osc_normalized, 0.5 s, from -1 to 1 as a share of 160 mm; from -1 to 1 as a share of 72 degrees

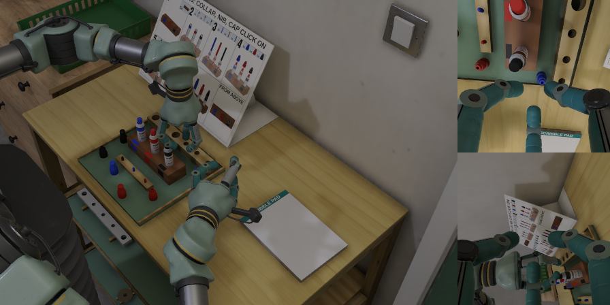R 517 -190 205, 84 52 -16, -38 35 -85, 39, tips 0 -28 146, 24 14 147, -24 14 147. L 543 -6 131, -1 0 -100, 83 56 0, 28, tips 0 22 146, 19 -11 147, -19 -11 146. Base. Camera -2 -765 1065, 47 51 -72, 74 -67 1

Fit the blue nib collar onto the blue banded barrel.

[0.000, 0.000, 0.000, 0.000, 0.000, 0.000, 0.44, 0.000, 0.000, 0.000, 0.000, 0.000, 0.000, 0.000, 0.000, 0.000, 0.077, -0.112, -0.305, 0.002, 0.003, 0.247, 0.61, 0.000, 0.000, 0.000, 0.000, 0.000, 0.000, 0.000, 0.000, 0.000, 0.000, 0.000, 0.000]
